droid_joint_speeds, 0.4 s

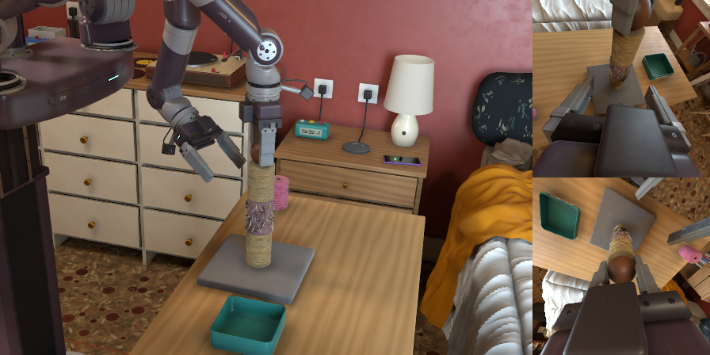R joints -29 55 9 68 0 47 168, 513 60 280, 1 0 -100, -66 75 0, 47. L joints -16 34 61 104 0 -76 0, 415 87 221, 79 -23 -57, -28 -96 1, 94. Torso joints 910. Base. Camera 963 -1057 776, -33 85 -41, 92 38 4

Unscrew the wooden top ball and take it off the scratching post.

[-0.01, 0.00, 0.01, -0.01, -0.02, 0.00, -1.07, 0.61, 0.00, 0.00, 0.00, 0.00, 0.00, 0.00, 0.00, 0.00, 0.000, 0.000, 0.000, 0.000]
